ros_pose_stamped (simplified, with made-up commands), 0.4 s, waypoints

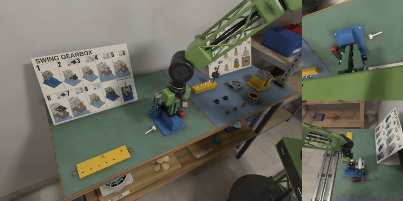R 751 -40 99, 0 0 -100, 78 62 0, 7. Base. Camera 794 536 680, 7 -74 -67, -98 -16 8
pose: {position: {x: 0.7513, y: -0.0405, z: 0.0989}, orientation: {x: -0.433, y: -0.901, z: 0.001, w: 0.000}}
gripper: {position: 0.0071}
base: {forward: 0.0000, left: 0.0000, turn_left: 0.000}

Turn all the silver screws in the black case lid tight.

pose: {position: {x: 0.7553, y: -0.0392, z: 0.0982}, orientation: {x: -0.700, y: -0.714, z: 0.000, w: 0.000}}
gripper: {position: 0.0000}
base: {forward: 0.0001, left: 0.0000, turn_left: 0.000}
